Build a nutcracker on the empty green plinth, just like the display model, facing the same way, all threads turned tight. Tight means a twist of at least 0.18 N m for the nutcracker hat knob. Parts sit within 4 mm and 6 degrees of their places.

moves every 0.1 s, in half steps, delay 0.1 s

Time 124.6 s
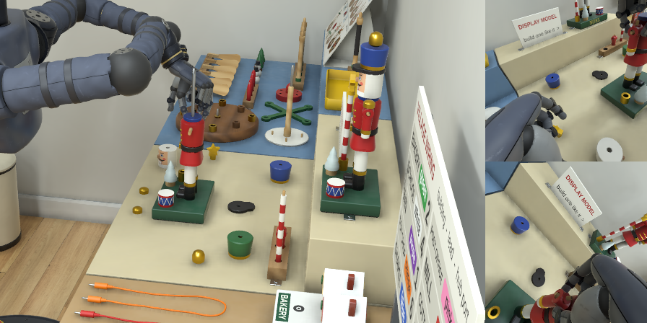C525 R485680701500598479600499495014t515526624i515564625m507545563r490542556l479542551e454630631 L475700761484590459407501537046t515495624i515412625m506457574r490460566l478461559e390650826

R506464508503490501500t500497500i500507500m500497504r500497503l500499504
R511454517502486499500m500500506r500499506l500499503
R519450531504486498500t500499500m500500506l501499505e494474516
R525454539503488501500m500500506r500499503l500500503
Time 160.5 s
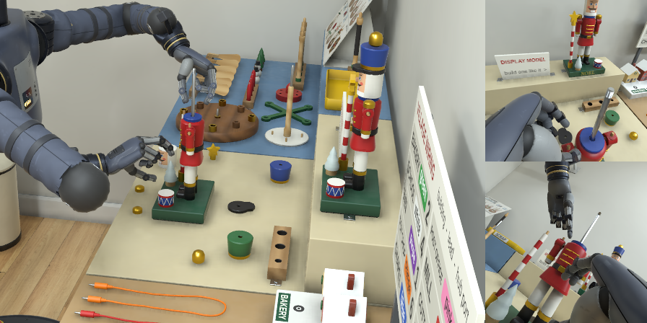C525 R467703681581548534544412518060t515509624i524584625m506584625r490540566l479539560e436674586 L485669701497578438400500505021t515478624i515428625m507457574r490460566l478461559e433652806

L500500500
hold
hold
L501524502
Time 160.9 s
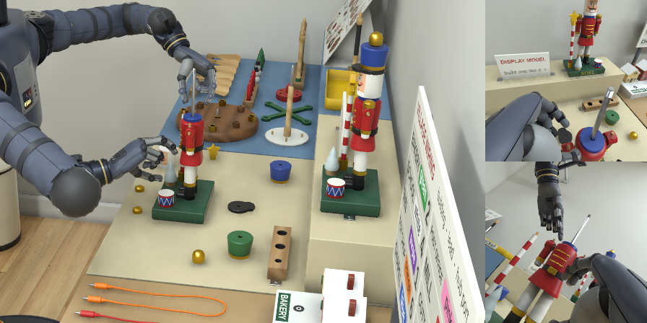C525 R468702679583543535540410517060t515509624i524584625m506584625r490540566l479539560e436674585 L485669702497578438400500505021t515478624i515428625m507457574r490460566l478461559e433652806

L501548502t500496500i499503500
L501552502t500495500i499504500
L501542502502500499500i500504500
R500500500 L498524501t500496500i500505500
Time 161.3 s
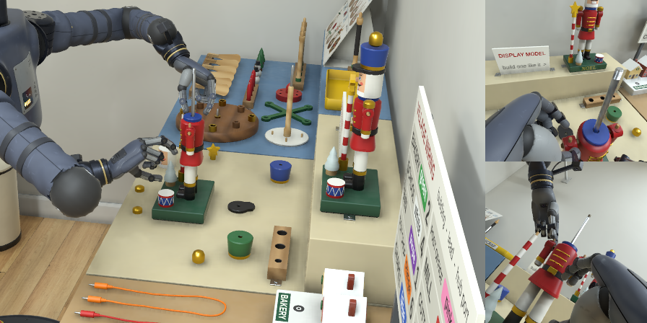C525 R468702679583544535540410517060t515509624i524584625m506584625r490540566l479539560e436674585 L485678702497578438400500506016t515475624i515431625m507457574r490460566l478461559e432656807

Lt500497500i500505500
L500500500t500496500i500505500
R503500501 Lt500496500i501505500
R510500504 Lt500501500i501505500
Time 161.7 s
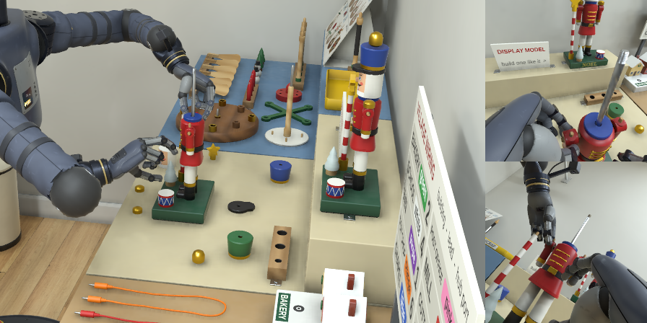C525 R468702679583544535540410517060t515509624i524584625m506584625r490540566l479539560e436674585 L485680702497579439400500506010t515472624i515436626m507457574r490460566l478461559e432657807

R517500510500502500500 Lt500497499i500504499
R515500511 Lt501492498i501507498m500500497r500500497l501499498
R510500509 Lt501490497i501507497
R505500507 Lt501489498i501508498m500500497r500500497l501499497
